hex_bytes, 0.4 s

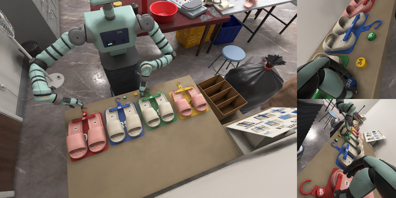R -451 789 402, 2 100 -1, 100 -2 7, 40, tips 12 13 104, 17 66 105, 3 66 106. L -46 902 578, 0 100 0, 18 0 98, 21, tips 12 -21 105, 18 -55 106, 3 -54 106. Base. Camera 1715, 0 86 50, 100 0 0

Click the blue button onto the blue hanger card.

8008008008008008008248008008008008008008008008008037FC7CC800800800F2F80F77F7DF8038327EB80C8067F6800800800
